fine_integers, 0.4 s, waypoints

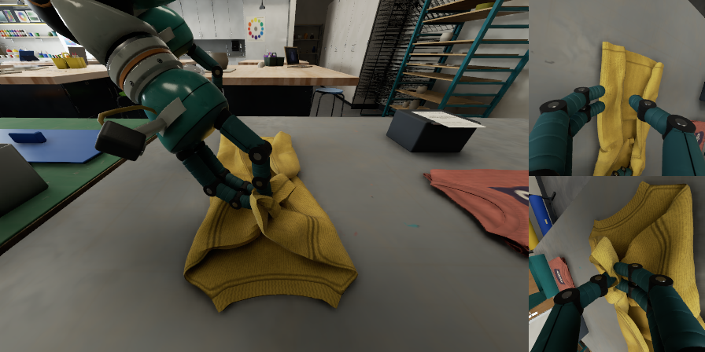R 358 10 59, -19 -62 -76, 22 73 -65, 0, tips 0 -9 145, 12 4 146, -12 4 146. L 566 116 114, 27 -37 -89, 15 -90 42, 30, tips 0 24 145, 12 -23 147, -12 -23 147. Base. Head 0 35. Camera 193 0 199, 82 0 -57, 0 -100 0
35770,1009,5887,-4116,-28226,10402,0,0,-900,14536,1151,380,14636,-1152,374,14631,56640,11602,11417,26965,2915,3238,2998,0,2418,14541,1152,-2299,14669,-1151,-2281,14653,0,0,0,7,6107

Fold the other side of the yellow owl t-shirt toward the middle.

35828,1579,5052,-4201,-27146,12422,0,0,1938,12804,1152,-1636,13501,-1152,-1706,13436,56582,11584,11307,26931,2918,3221,3032,0,2393,14542,1152,-2289,14675,-1152,-2352,14666,-34,-46,-4,103,6158
